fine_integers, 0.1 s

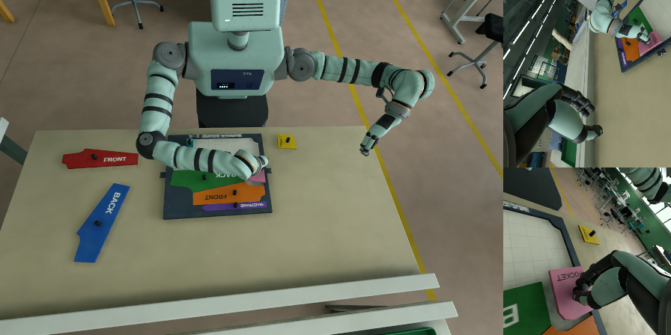R 437 59 865, -2 0 -100, -54 84 1, 7, tips 13 24 104, 20 43 105, 6 44 105. L 493 366 1085, 28 9 -96, -56 83 -9, 24, tips 13 -21 104, 20 -58 106, 6 -58 105. Base. Camera 852 -103 1692, -46 15 -88, 12 99 11
43675,5889,86497,8810,-29948,-86,677,1283,2409,10437,1956,4287,10546,572,4405,10542,49334,36650,108455,-8492,27138,29,2411,1282,-2105,10428,1970,-5750,10565,563,-5802,10495,0,0,0

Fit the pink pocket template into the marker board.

43665,5799,86350,9002,-30080,-971,0,1394,3375,10201,1875,3665,10247,532,4022,10370,49330,36721,108423,-8493,27138,32,2436,1307,-2099,10417,1970,-5777,10521,561,-5808,10492,1,-5,3
